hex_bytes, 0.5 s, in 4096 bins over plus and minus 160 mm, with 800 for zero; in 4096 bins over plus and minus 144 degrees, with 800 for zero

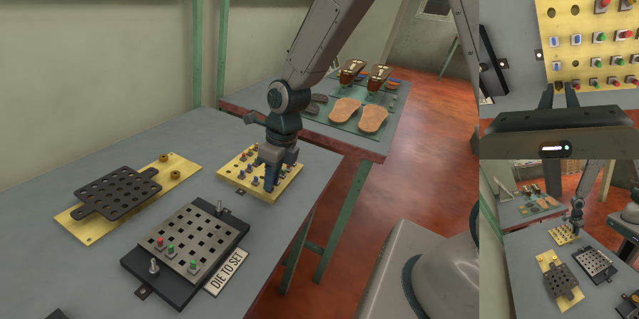R 116 405 520, 0 100 -1, 54 1 84, 22. Base. Camera 448, 5 55 83, 100 -9 0

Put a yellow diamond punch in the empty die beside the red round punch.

802803805800800800FFF800800800
